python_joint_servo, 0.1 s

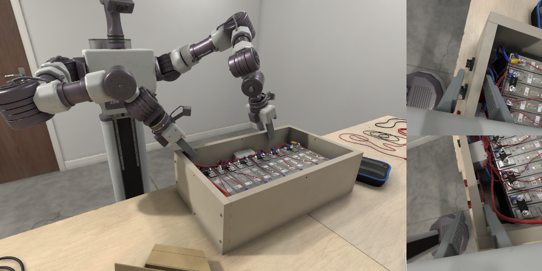R joints 84 18 -77 99 -64 2 -100, 495 107 123, 1 62 -79, 100 -1 0, 40. L joints 125 37 -144 98 -74 8 50, 509 430 119, 1 40 -91, 100 -1 0, 40. Torso joints 652. Camera 1075 -174 443, -81 46 -38, 49 87 -1
right.servo_j([1.462, 0.312, -1.350, 1.723, -1.114, 0.030, -1.738])
right.gripper.move(0.040)
left.servo_j([2.179, 0.639, -2.516, 1.715, -1.300, 0.134, 0.868])
left.gripper.move(0.040)
torso.move(0.652)

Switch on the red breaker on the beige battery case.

right.servo_j([1.463, 0.306, -1.351, 1.716, -1.114, 0.030, -1.740])
left.servo_j([2.180, 0.641, -2.517, 1.714, -1.301, 0.134, 0.867])
